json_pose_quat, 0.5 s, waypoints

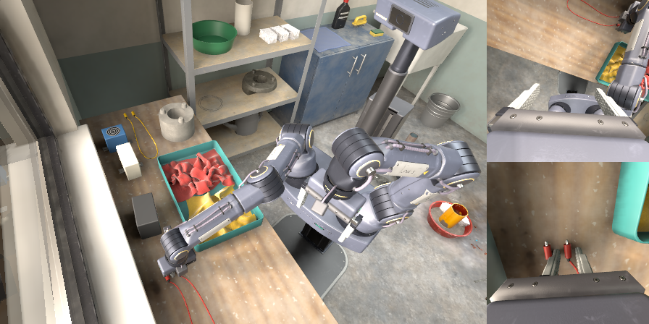R 668 -172 19, 0 -7 -100, -98 22 -2, 30. L 432 113 453, 0 0 -100, 0 -100 0, 110. Base. Camera 849 210 1042, -51 -43 -75, -71 70 8
{"right": {"position": [0.668, -0.172, 0.019], "rotation": [0.022, 0.624, -0.780, 0.029], "gripper": 0.030}, "left": {"position": [0.432, 0.113, 0.453], "rotation": [0.000, 1.000, 0.000, -0.001], "gripper": 0.110}, "base": [0.000, 0.000, 0.000]}

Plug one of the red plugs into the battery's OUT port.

{"right": {"position": [0.668, -0.173, 0.025], "rotation": [0.023, 0.626, -0.779, 0.029], "gripper": 0.000}, "left": {"rotation": [0.000, 1.000, 0.000, 0.000]}}
